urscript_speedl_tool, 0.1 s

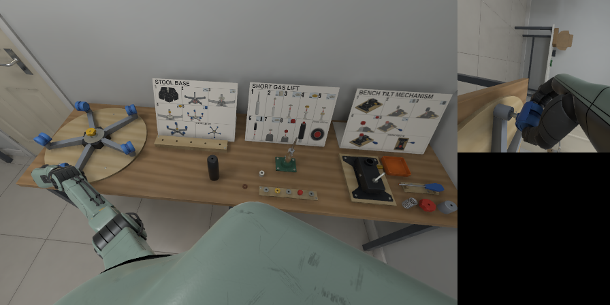R -720 756 448, -30 57 76, -93 0 -37, 41, tips 19 25 148, 31 85 150, 8 85 150, -13 52 67. Base. Head -61 54. Camera 1625, 0 81 58, 100 0 0

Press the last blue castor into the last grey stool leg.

speedl(in_tool([0.000, 0.000, 0.000, 0.00, 0.00, 0.00]), a=5)
rq_move(198)
set_thumb([0.000, 0.000, 0.000])
set_index([0.000, 0.000, 0.000])
set_middle([0.000, 0.000, 0.000])
set_ring([0.000, 0.000, 0.000])
set_base([0.000, 0.000, 0.00])
set_head([0.00, 0.00])
